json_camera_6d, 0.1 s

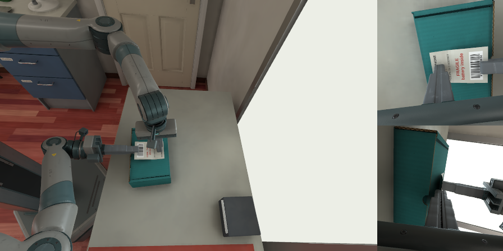R -208 95 665, 95 5 31, 28 -56 -78, 0. L -117 91 682, -8 56 83, -99 8 -14, 0. Base. Camera 713, 8 -55 -83
{"right": {"position": [-0.208, 0.095, 0.665], "rotation": [-0.134, -0.827, 0.546, 0.283, -0.560, -0.779], "gripper": 0.000}, "left": {"position": [-0.117, 0.091, 0.682], "rotation": [0.141, 0.826, -0.545, -0.987, 0.075, -0.141], "gripper": 0.000}, "base": [0.000, 0.000, 0.000]}

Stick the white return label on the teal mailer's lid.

{"right": {"position": [-0.208, 0.095, 0.665], "rotation": [-0.135, -0.828, 0.545, 0.284, -0.559, -0.779], "gripper": 0.012}, "left": {"position": [-0.118, 0.095, 0.689], "rotation": [0.141, 0.826, -0.546, -0.987, 0.073, -0.144], "gripper": 0.000}, "base": [0.000, 0.000, -0.001]}
